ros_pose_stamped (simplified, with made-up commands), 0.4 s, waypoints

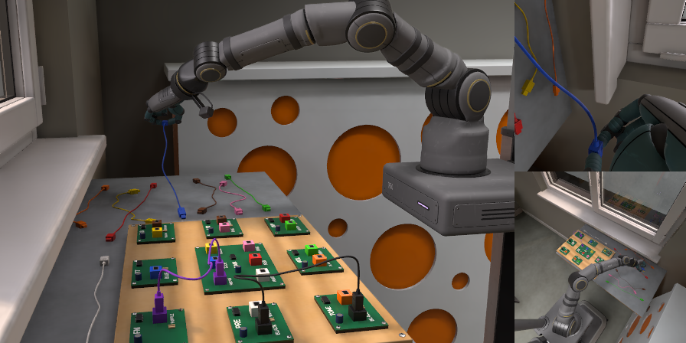R 649 -198 959, -9 -72 -68, 99 -11 -1, 3, tips 15 27 90, 15 49 92, 6 38 54. Base. Camera 667 1088 1133, -17 -96 -22, -98 17 -1
pose: {position: {x: 0.6492, y: -0.1982, z: 0.9594}, orientation: {x: 0.684, y: 0.612, z: -0.299, w: 0.263}}
gripper: {position: 0.0034}
thumb: {thumb_x: 0.0149, thumb_y: 0.0273, thumb_z: 0.0903}
index: {index_x: 0.0154, index_y: 0.0488, index_z: 0.0916}
middle: {middle_x: 0.0057, middle_y: 0.0379, middle_z: 0.0536}
base: {forward: 0.0000, left: 0.0000, turn_left: 0.000}

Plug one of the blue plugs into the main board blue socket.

pose: {position: {x: 0.6492, y: -0.1981, z: 0.9596}, orientation: {x: 0.683, y: 0.612, z: -0.299, w: 0.263}}
gripper: {position: 0.0001}
thumb: {thumb_x: 0.0154, thumb_y: 0.0308, thumb_z: 0.0889}
index: {index_x: 0.0162, index_y: 0.0450, index_z: 0.0900}
middle: {middle_x: 0.0057, middle_y: 0.0375, middle_z: 0.0529}
